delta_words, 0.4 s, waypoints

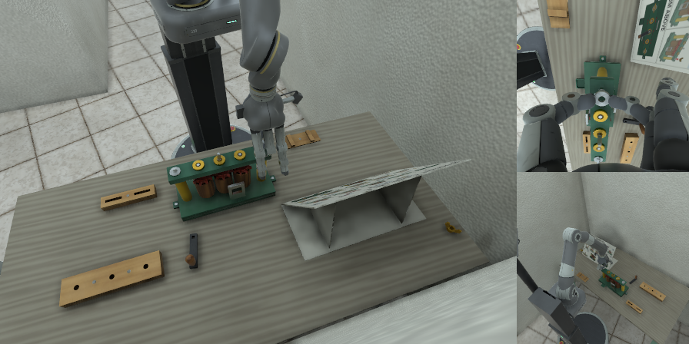R 9 571 484, 0 100 0, 30 0 -95, 20, tips 0 -24 158, 30 103 173, 0 19 160, -30 94 176. Base. Camera 781, 0 83 56, 100 0 0

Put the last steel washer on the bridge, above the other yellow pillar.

R right 1 down 15 ccw 1 close 14t500505498i500505496m500492496r500501500 B500500500
